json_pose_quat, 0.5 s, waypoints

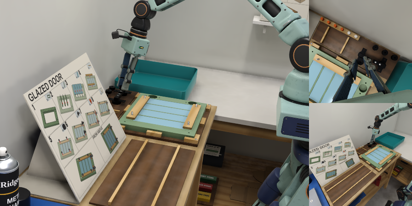R 657 -135 926, 17 15 -97, 68 -73 0, 24. Base. Camera 198 1592 1534, 18 -92 -35, -97 -22 9
{"arm": {"position": [0.657, -0.135, 0.926], "rotation": [0.040, -0.925, -0.362, -0.109], "gripper": 0.024}, "base": [0.000, 0.000, 0.000]}

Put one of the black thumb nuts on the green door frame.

{"arm": {"position": [0.582, -0.152, 0.925], "rotation": [0.082, -0.726, -0.678, -0.083], "gripper": 0.016}}
